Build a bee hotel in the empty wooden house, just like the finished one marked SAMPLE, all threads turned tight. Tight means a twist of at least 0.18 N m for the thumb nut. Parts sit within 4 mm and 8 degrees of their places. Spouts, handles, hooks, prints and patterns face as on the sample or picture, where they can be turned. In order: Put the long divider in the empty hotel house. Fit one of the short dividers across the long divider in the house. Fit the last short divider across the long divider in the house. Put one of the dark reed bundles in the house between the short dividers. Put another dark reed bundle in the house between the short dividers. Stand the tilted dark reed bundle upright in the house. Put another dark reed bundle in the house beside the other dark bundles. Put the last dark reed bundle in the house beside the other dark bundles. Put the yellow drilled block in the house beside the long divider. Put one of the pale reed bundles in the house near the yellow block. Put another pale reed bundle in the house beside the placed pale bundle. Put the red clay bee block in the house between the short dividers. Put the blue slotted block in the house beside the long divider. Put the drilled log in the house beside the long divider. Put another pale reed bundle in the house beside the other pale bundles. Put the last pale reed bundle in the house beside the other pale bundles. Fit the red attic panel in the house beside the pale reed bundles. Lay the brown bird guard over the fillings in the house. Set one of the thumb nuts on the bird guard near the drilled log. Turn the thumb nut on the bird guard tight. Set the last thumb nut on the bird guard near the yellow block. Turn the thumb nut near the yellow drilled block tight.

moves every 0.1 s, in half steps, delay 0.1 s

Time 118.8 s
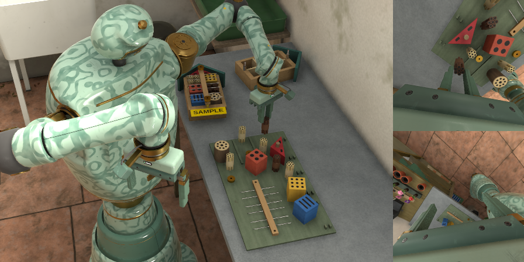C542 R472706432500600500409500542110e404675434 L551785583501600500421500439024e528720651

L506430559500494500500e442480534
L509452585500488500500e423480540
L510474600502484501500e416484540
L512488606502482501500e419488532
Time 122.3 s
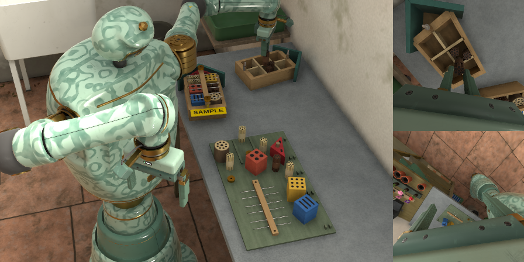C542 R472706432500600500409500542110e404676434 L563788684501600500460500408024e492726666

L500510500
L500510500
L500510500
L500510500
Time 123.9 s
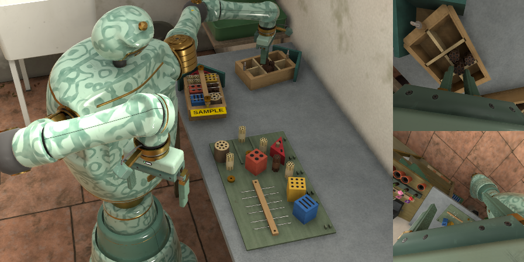C542 R472706432500600500409500542110e404676434 L563797684501600500460500408024e493730666

L498508499
L500510500
L500510500
L500510500
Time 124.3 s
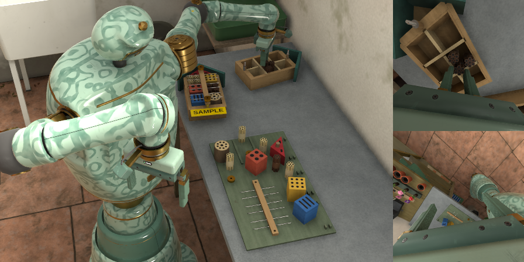C542 R472706432500600500409500542110e404676434 L563799684501600500460500408024e493731665

L500510500
L500508500
hold
hold
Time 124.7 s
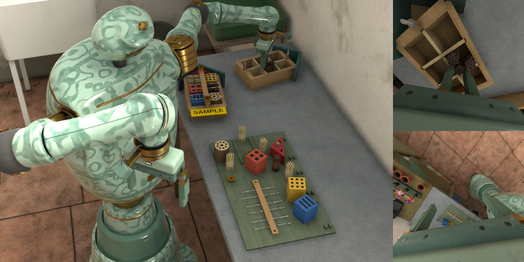C542 R472706432500600500409500542110e404676434 L563801684501600500460500408024e494732665

L500502500499502502510
L500502500499502502505
L500502500500500500500
hold
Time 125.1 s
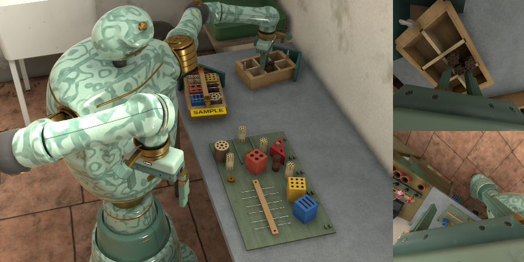C542 R472706432500600500409500542110e404676434 L563802684500600500459500409029e494732665

L497500501
hold
hold
hold
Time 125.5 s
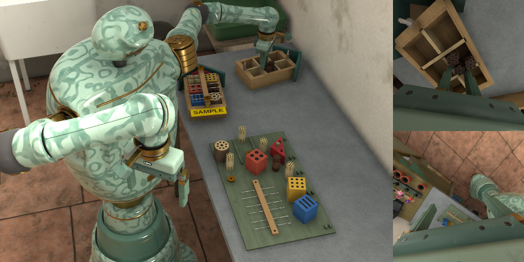C542 R472706432500600500409500542110e404676434 L563802684500600500460500409029e494732665

L500498500
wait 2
L500498500e500506500
L500486500e496502499
L498472499
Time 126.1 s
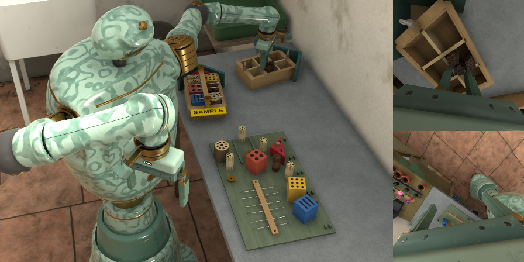C542 R472705432500600500409500542110e404675434 L563801684500600500460500408029e494732665

L498452489
L499438476500502500505
L498446446500510500500
L497462414500518500500e483482503
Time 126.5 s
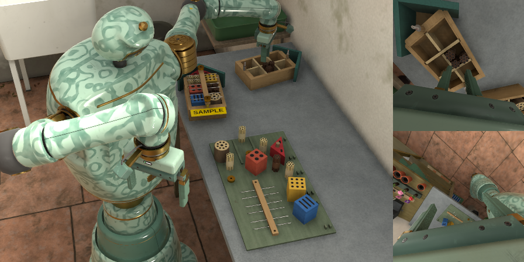C542 R472706432500600500409500542110e404676434 L563791680501600500458500409034e492728666

L497480400500522500500e492490502
L497492395499522502500e500492500
L496498394499522502500e508492498
L497500392499522502500e516494498
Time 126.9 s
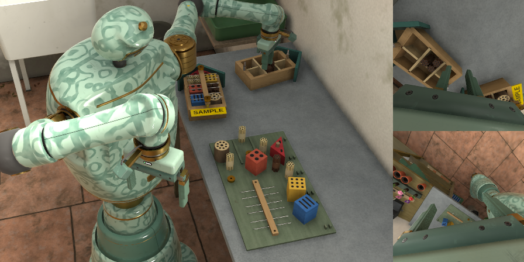C542 R472706432500600500409500542110e404676434 L562787658500600501444501417034e490725666

L497500392497522501500e527496496
L497500392497522501500e535496494
L496502394498522499500e542496492
L497502392498522499500e548498489
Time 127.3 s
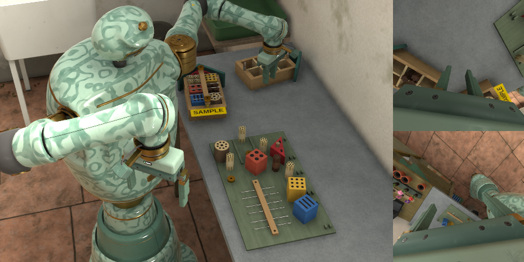C542 R472706432500600500409500542110e404676434 L561787635500600500431500427034e495723666

L498500394499522502500e558502485
L497500395499522502500
L497500395500522500500
L496498394498520499500
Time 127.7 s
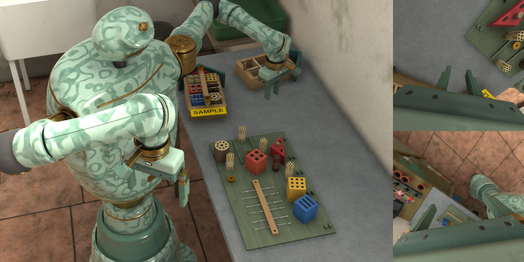C542 R472706432500600500409500542110e404676434 L560787611500600501420500440034e507723662

L496498394497520501500
L497500395497522501500
L497500395500522500500
L496500397500522500500
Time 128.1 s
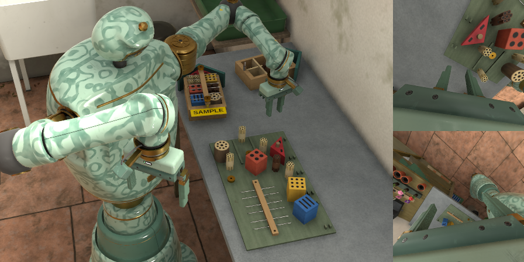C542 R472706432500600500409500542110e404676434 L560787588500600500411500454034e524723654

L495500396498522499500
L496500397498522499500
L499504401500522500500e567504417
L497512407499522502500
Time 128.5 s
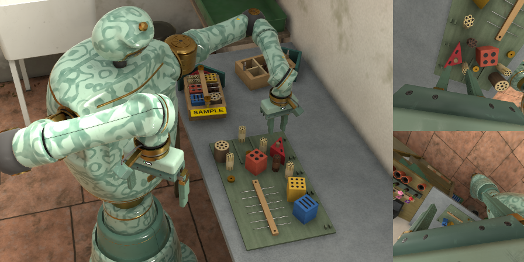C542 R472706432500600500409500542110e404676434 L559787565500600500405500469034e542726638

L497520424498516499500
L498530446498508499500
L500530471
L499526490
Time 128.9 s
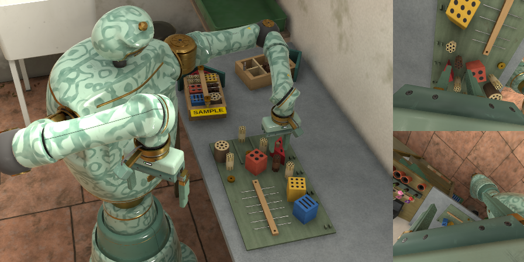C542 R472706432500600500409500542110e404676434 L558792550500600500402500479034e551727622

L498516499
hold
hold
hold
hold
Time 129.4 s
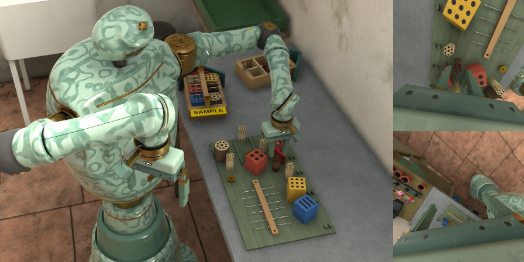C542 R472706432500600500409500542110e404676434 L558795549500600500402500479034e552729621

L502506501
L502512501
L502520501
L500526500
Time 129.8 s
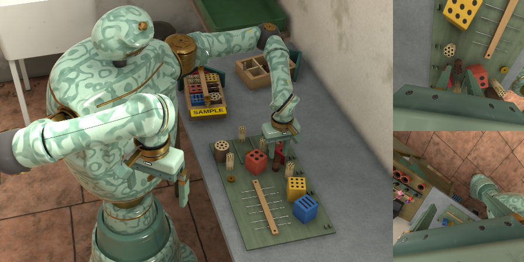C542 R472706432500600500409500542110e404676434 L559797549500600500402500479034e552729621

L499522502
L500514500
L500508500
hold
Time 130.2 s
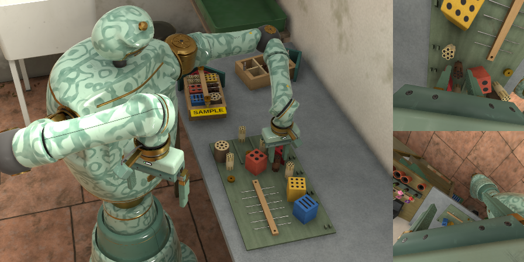C542 R472706432500600500409500542110e404676434 L559802549500600500402500479034e552731620

hold
L499498502500500500486
hold
hold
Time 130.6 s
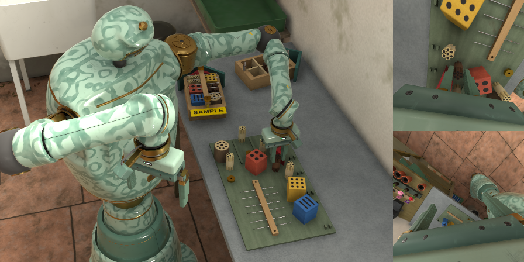C542 R472706432500600500409500542110e404676434 L559802549500600500402500479024e552731620

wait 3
L500488500
L500472500
L500450500
L498434499
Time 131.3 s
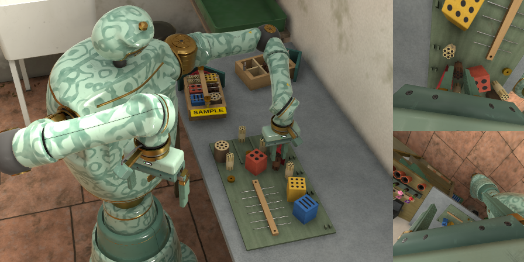C542 R472706432500600500409500542110e404676434 L559799549500600500402500479024e552730620

L499424502
L501422506
L502422526500498500500
L506428552500492500500
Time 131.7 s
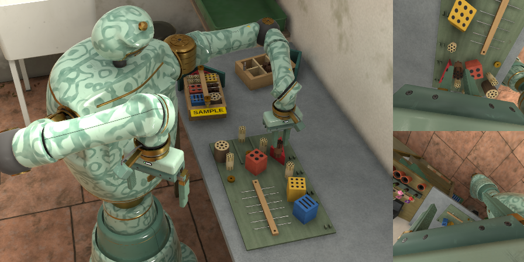C542 R472706432500600500409500542110e404676434 L559783550501600500402500479024e551725622

L509450578502484501500
L509472595502476501500
L511488603502476501500
L513498604502478501500
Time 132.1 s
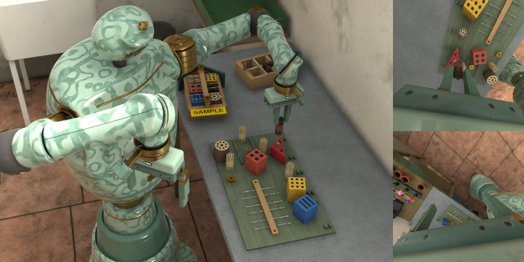C542 R472706432500600500409500542110e404676434 L561772565501600499405500468024e543722636

L511502603500478500500
L513500604500478500500
L513500604502478501500e433512551
L511500603503478499500e436516542
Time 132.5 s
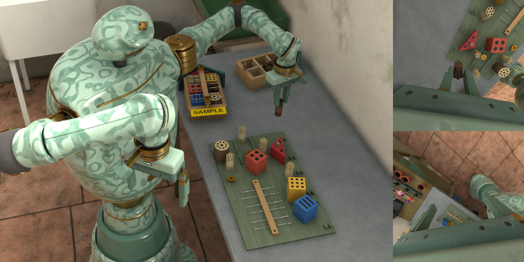C542 R472706432500600500409500542110e404676434 L564771588500600499412500453024e528723651

L512500601503478499500e438514536
L512500601500478500500e439512531
L511500603500478500500e442510526
L512500601503478499500e451508520
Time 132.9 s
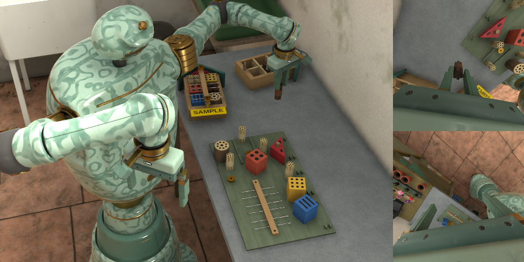C542 R472706432500600500409500542110e404676434 L566771610500600499421499439024e513726660

L512500601503478499500e460508514
L512500601501478498500e463508512
L511498603500478500500e470506509
L513498604502478501500e479506506
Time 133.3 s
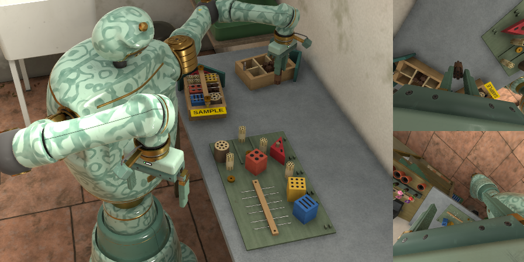C542 R472706432500600500409500542110e404676434 L569772633500600499433500426024e504728663

L514500603503478499500e489508502
L513500600503478499500e494504501
L513502600503478499500e506506499
L513506600501478498500e509508497
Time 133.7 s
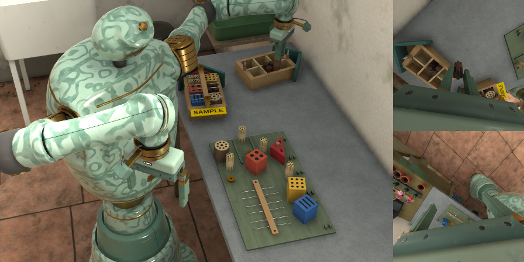C542 R472706432500600500409500542110e404676434 L572772655500600499446499416024e501730664

L512516587501478498500e512510496
L511524570503482499500e515512496
L509536549503490499500
L505544532
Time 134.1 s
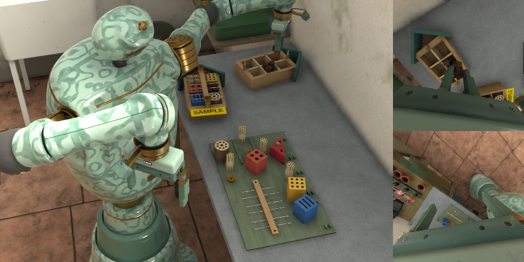C542 R472706432500600500409500542110e404676434 L574775675500600499460499408024e503732663

L503538517
L501528506
L500516500
hold
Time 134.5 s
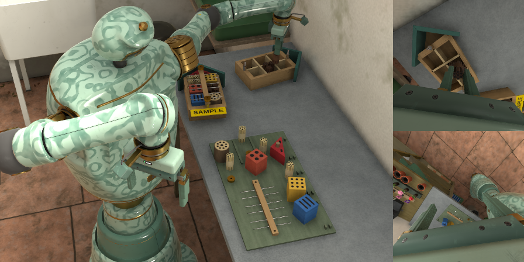C542 R472706432500600500409500542110e404676434 L575784679500600500461500408024e504735662

hold
L500498500
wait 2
L500502500
L498506499500496500500
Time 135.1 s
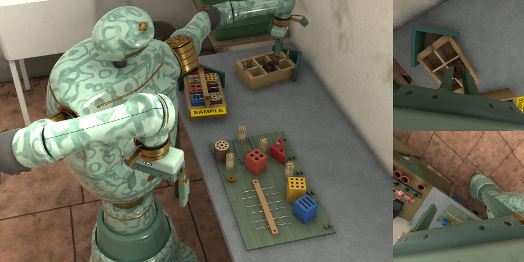C542 R472706432500600500409500542110e404676434 L575784679500600500461500408024e504735662

L497508501
L497510501
L497510501
L497510501
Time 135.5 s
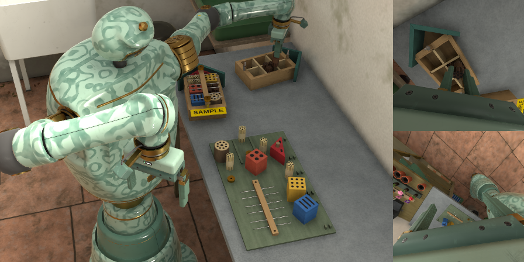C542 R472706432500600500409500542110e404676434 L575786679500600500463500407024e504735662

L497510501
L497508501e497514498
L497508501e501512498
L499510502
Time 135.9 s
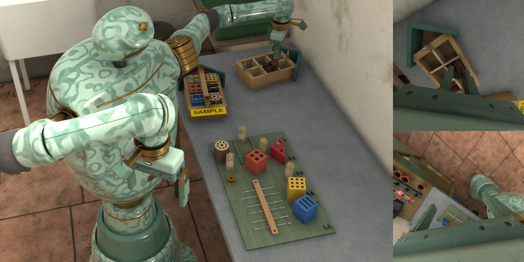C542 R472706432500600500409500542110e404676434 L574788679500600500463500407024e503737662

L499510502
L500510500
L500510500
L500510500
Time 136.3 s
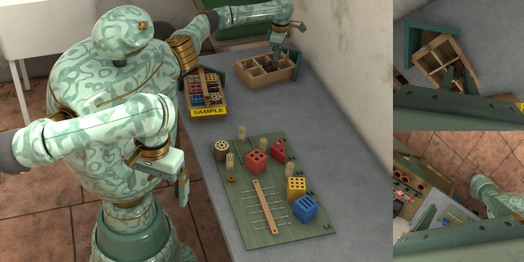C542 R472706432500600500409500542110e404676434 L574791680500600500463500407024e503738662

L500508500
L500508500
L498510499
L500510500
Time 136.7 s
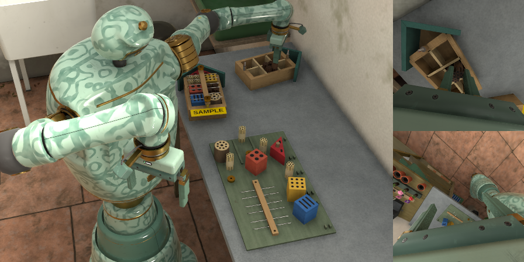C542 R472706432500600500409500542110e404676434 L574793680500600500463500407024e504739662

L500510500
L500510500
L500510500
L500508500
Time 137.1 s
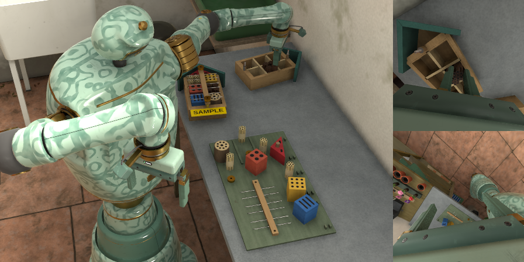C542 R472706432500600500409500542110e404676434 L574796679500600500463500407024e504739662

L500508500
L498510499
L498510499
L500510500
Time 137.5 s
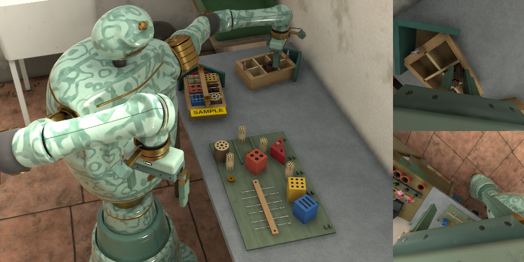C542 R472706432500600500409500542110e404676434 L574798679500600500463500407024e504740662

L500510500
L500510500
L499510502
L500508500
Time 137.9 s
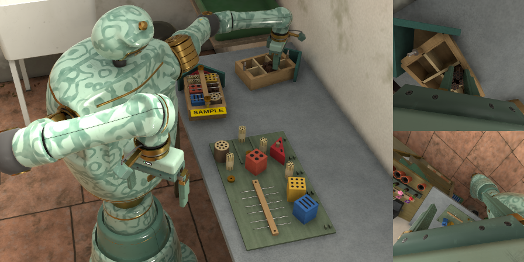C542 R472706432500600500409500542110e404676434 L574800679500600500463500407024e504741661

L498506499
hold
hold
hold
L499502502499500502510
